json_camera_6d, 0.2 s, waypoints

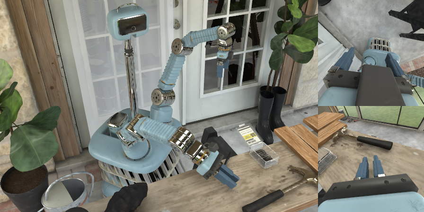R 250 255 1081, 78 62 -9, -49 51 -71, 18. L 342 -190 1719, 4 82 57, -44 52 -73, 94. Camera 1766, -4 -82 -57
{"right": {"position": [0.250, 0.255, 1.081], "rotation": [0.391, -0.598, -0.700, -0.489, 0.509, -0.708], "gripper": 0.018}, "left": {"position": [0.342, -0.190, 1.719], "rotation": [0.895, 0.226, -0.384, -0.444, 0.522, -0.728], "gripper": 0.094}}

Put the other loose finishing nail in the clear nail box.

{"right": {"position": [0.254, 0.270, 1.089], "rotation": [0.390, -0.598, -0.700, -0.489, 0.509, -0.708], "gripper": 0.015}, "left": {"position": [0.342, -0.190, 1.719], "rotation": [0.895, 0.225, -0.384, -0.444, 0.522, -0.729], "gripper": 0.094}}
